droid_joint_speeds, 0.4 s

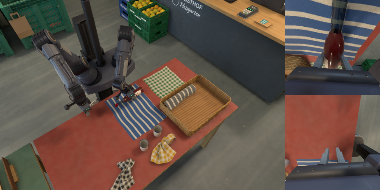R joints 15 9 -1 117 -25 50 86, 358 -327 171, 1 0 -100, -100 -7 -1, 22. L joints -44 56 -7 102 -34 58 -24, 373 26 73, 1 42 -91, -100 1 0, 49. Torso joints 534. Base. Camera 1085 -428 1216, -47 36 -80, 62 78 -1

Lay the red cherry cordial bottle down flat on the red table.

[0.00, 0.00, 0.00, 0.00, 0.00, 0.00, 0.00, 0.80, 0.02, 0.19, -0.03, -0.03, -0.05, -0.16, 0.08, 0.64, 0.000, 0.000, 0.000, 0.000]
